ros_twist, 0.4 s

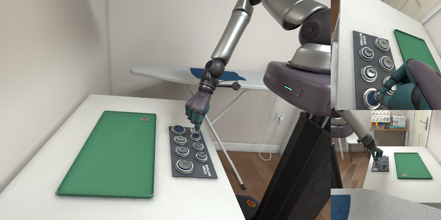R 349 -57 63, 0 0 -100, 53 85 0, 0, tips 15 41 124, 17 55 126, 7 45 63, -10 43 56, -22 41 51. Camera 492 576 433, -2 -90 -44, -100 -2 8

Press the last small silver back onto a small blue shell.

twist: {linear: {x: 0.000, y: -0.002, z: -0.045}, angular: {x: 0.00, y: 0.00, z: 0.00}}
gripper: {position: 0.000}
thumb: {thumb_x: 0.000, thumb_y: 0.000, thumb_z: 0.000}
index: {index_x: 0.000, index_y: 0.000, index_z: 0.000}
middle: {middle_x: 0.000, middle_y: 0.000, middle_z: 0.000}
ring: {ring_x: 0.000, ring_y: 0.000, ring_z: 0.000}
little: {little_x: 0.000, little_y: 0.000, little_z: 0.000}
